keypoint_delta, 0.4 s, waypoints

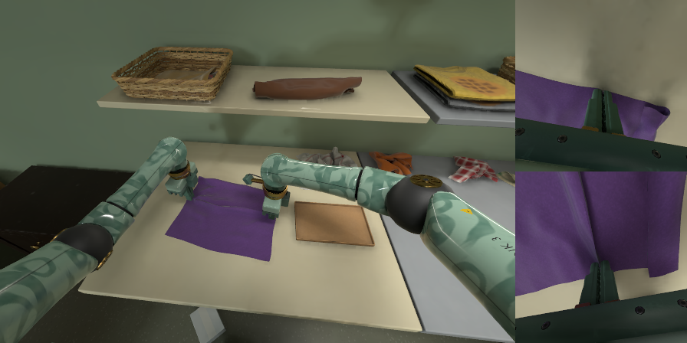R 48 572 360, 0 100 0, 23 0 97, 2. L -240 572 435, 1 100 1, 24 -1 97, 2. Base. Head 6 46. Camera 1406, 0 72 70, 100 0 0

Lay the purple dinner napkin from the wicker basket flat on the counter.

R514359454510498560506484568 L500358418505484566509498558 B500500500
